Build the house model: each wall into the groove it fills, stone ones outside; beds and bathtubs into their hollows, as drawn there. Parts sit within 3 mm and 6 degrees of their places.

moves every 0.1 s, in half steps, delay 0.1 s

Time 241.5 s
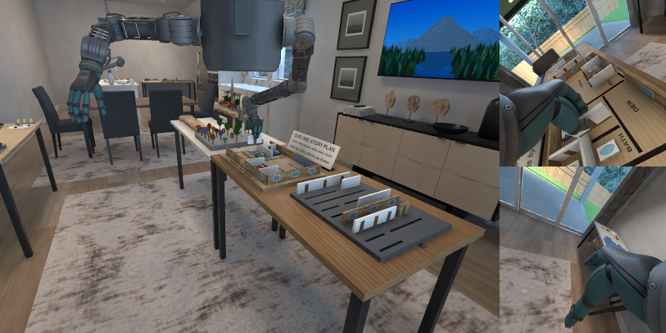C522 R376541458500600500500500400096t515488623i521606624m504606625r487607622e352466566 L512604630502600494457506590003t515465624i524446624m507447625r489457556e566521608

hold
hold
L498504496506502501500
L495506492512506501500
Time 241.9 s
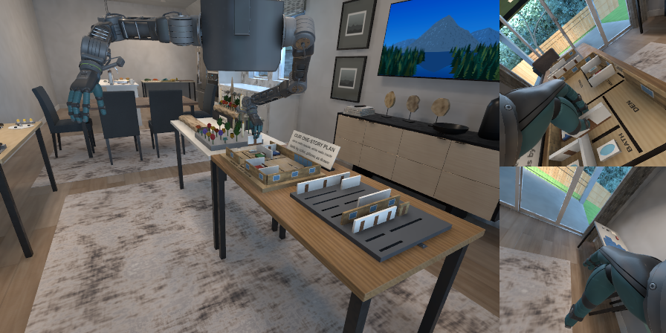C522 R375541458500600500500500400096t515488623i521606624m504606625r487607622e352466566 L511604630502600496458505590003t515464624i524446625m507447625r489457556e567521608

L498510494510504501500
L498514498
L498528500
L500540500
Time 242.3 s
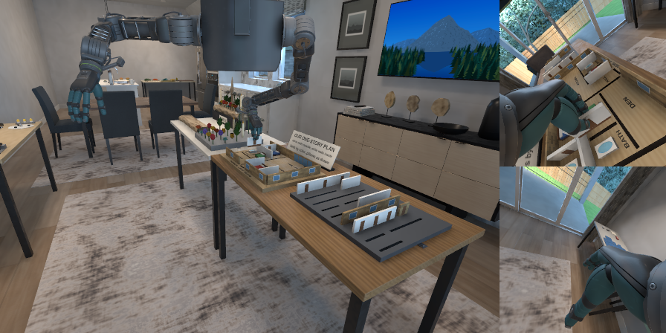C522 R376541458500600500500500400096t515488623i521606624m504606625r487607622e352466566 L511607629501600500459500591003t515464624i524446625m507447625r489457556e568522607

L500546500
L500544502
L498532502
L500518500t500486496m498510495
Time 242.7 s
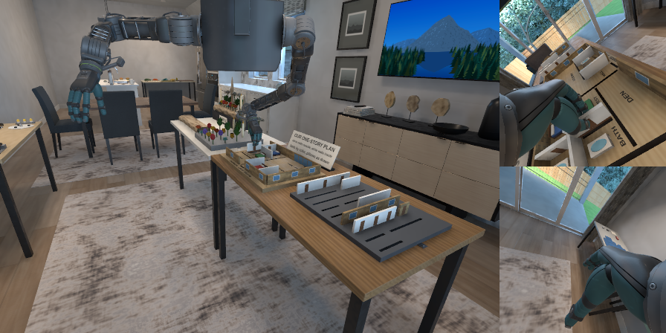C522 R376541458500600500500500400096t515488623i521606624m504606625r487607622e352466566 L511616629502600500459501591003t515464624i524446625m507447625r489457556e563524606

hold
hold
L500500500
hold
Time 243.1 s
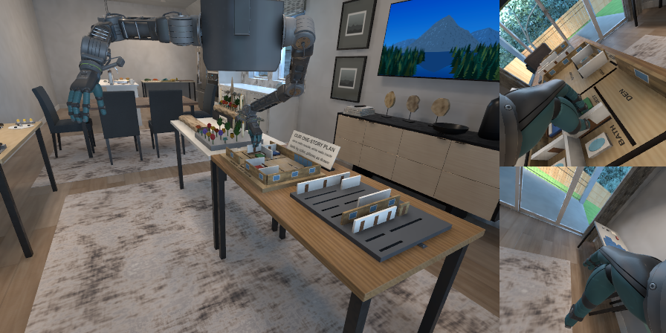C522 R376541458500600500500500400096t515488623i521606624m504606625r487607622e352466566 L511617629501600500459500591003t515465625i524445625m506447625r489457556e562525605

hold
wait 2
L500502500504506498500
L500504498506510496500
L500504498504508496500
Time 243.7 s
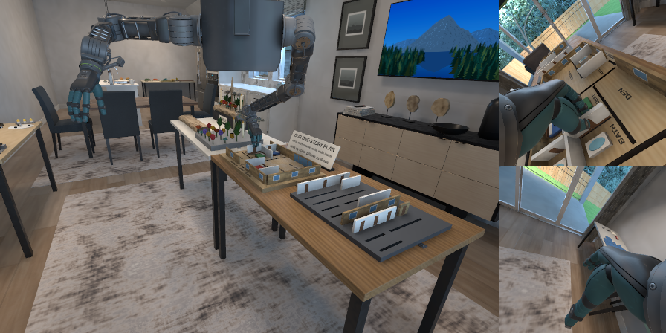C522 R375541458500600500500500400096t515488623i521606624m504606625r487607622e352466566 L511618629503600502462499592003t515465625i524445625m506447625r489457556e562525605

L500502500
L500504502
L500508500
L498510498
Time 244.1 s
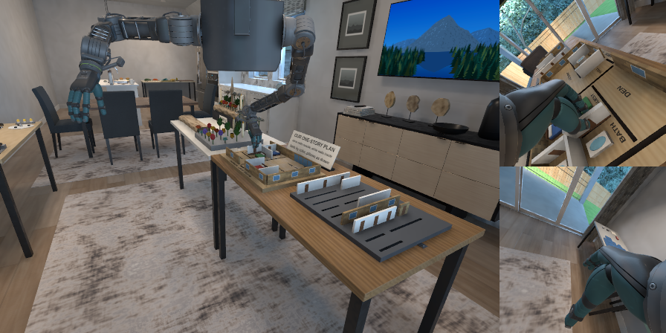C522 R376541458500600500500500400096t515488623i521606624m504606625r487607622e352466566 L511619629504600503464499593003t515465625i524445625m506447625r489457556e562525605

L496508498
L498508500498500502500
L502508502499500506500
L504510504497500508500
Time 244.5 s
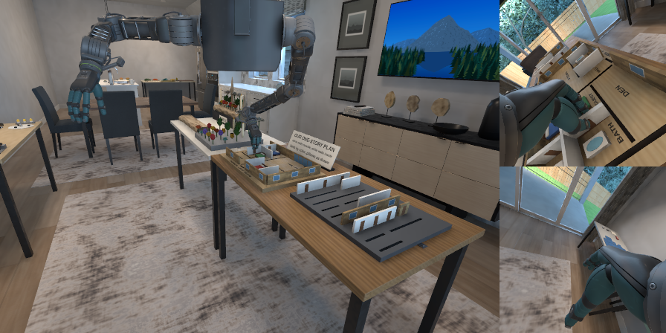C522 R375541458500600500500500400096t515488623i521606624m504606625r487607622e352466566 L511620629503600502464499593004t515465625i524445625m506447625r489457556e561526604

L506510503495500508500
hold
L502502500
hold
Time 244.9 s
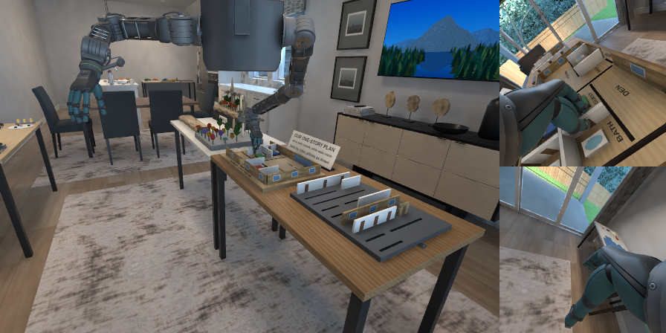C522 R376541458500600500500500400096t515488623i521606624m504606625r487607622e352466566 L511622629498600499464500593003t515465625i524446625m506447625r489457556e561526604

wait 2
L500502500t500492498i499502500m500505498
Lt500501500i500501500m500501500
Lt500502500i500498500m500498500
Lt500504500i500496500m500496500
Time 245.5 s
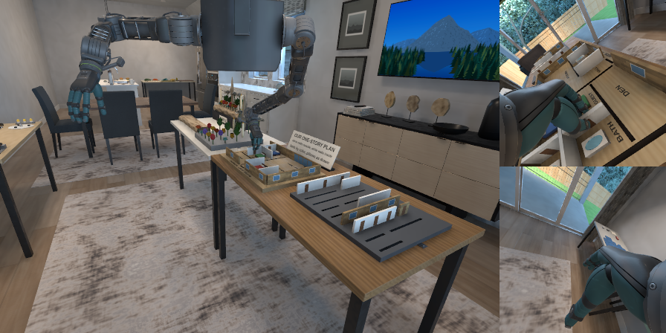C522 R376541458500600500500500400096t515488623i521606624m504606625r487607622e352466566 L511622629498600499464500593005t515465625i524445626m506447625r489457556e561526604

Lt500509500i500490500m500487500r500501502
Lt500513499i500485500m500482500r500501505
Lt500509499m500486500
Lm500493500r501501506
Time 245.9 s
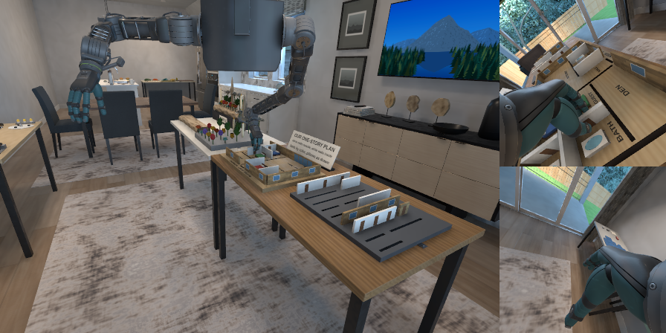C522 R376541458500600500500500400096t515488623i521606624m504606625r487607622e352466566 L511622629498600500464500593029t515476625i524433625m506432625r489458559e561526604

Lr501501505
Lt500499500r501501504
Lr500501503
hold
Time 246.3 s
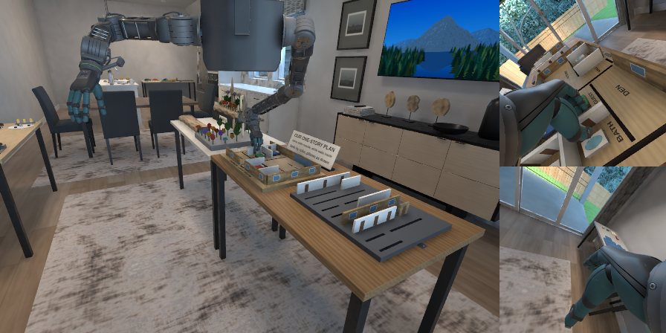C522 R376541458500600500500500400096t515488623i521606624m504606625r487607622e352466566 L511622629498600500464500593034t515478624i524429625m506429625r490460565e561526604

L500488500
L500468500
L509448491e548492498
L522434474
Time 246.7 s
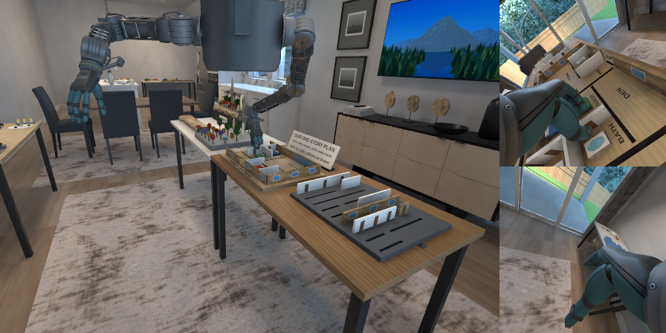C522 R375541458500600500500500400096t515488623i521606624m504606625r487607622e352466566 L511617629498600500464500593034t515477624i524429625m506429625r490460566e563525605

L540442448
L556464427
L567488412
L568498408496498500500
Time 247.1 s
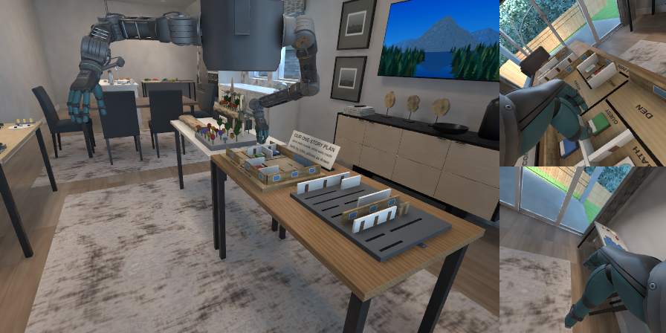C522 R376541458500600500500500400096t515488623i521606624m504606625r487607622e352466566 L521607618499600500464499593034t515477624i524429625m506429625r490460566e581523601

L567500412
L567500412e576490445
L569500412498498498500
L569500412
